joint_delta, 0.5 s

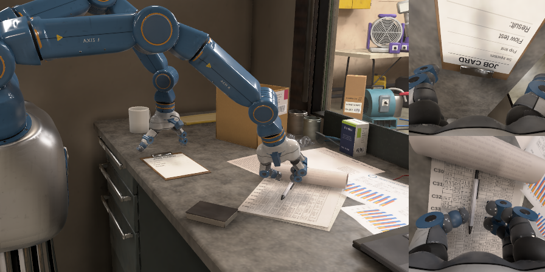R joints 0 76 -28 54 35 28 6, 708 -229 58, 44 12 -89, 71 -65 26, 22, tips 0 -23 108, 15 21 110, -15 21 110. L joints -1 60 -5 91 -41 35 51, 518 183 50, 0 11 -99, -95 -31 -4, 115, tips 0 91 100, 15 -67 117, -15 -91 103. Torso joints 251. Camera 65 -1131 464, 40 88 -27, 91 -41 1

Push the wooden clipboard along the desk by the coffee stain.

R500500500500500500500501t500500500i500500500m500500500 L517492469499453517424500t500490509i500509500m500511508
